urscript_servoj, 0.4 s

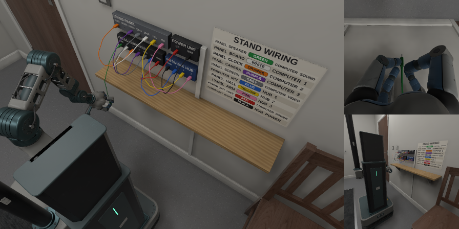R joints 1 67 64 109 14 -28 -20, 333 -467 592, 1 -61 -79, 71 -55 44, 17, tips 0 -14 158, 21 0 125, 0 22 158, -22 0 158. Torso joints 484. Base. Camera -528 68 1693, 35 -50 -80, -82 -57 0
servoj([0.0167, 1.1681, 1.1227, 1.9010, 0.2530, -0.4962, -0.3573])
rq_move(228)
set_thumb([0.000, -0.014, 0.158])
set_index([0.021, 0.000, 0.125])
set_middle([0.000, 0.022, 0.158])
set_ring([-0.022, 0.000, 0.158])
set_torso([0.484])
set_base([0.000, 0.000, 0.0000])

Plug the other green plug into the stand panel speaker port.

servoj([0.0163, 1.1683, 1.1232, 1.9013, 0.2533, -0.4981, -0.3564])
rq_move(238)
set_thumb([0.000, -0.014, 0.157])
set_middle([0.000, 0.016, 0.158])
set_ring([-0.016, 0.000, 0.158])
set_base([0.000, 0.000, -0.0002])
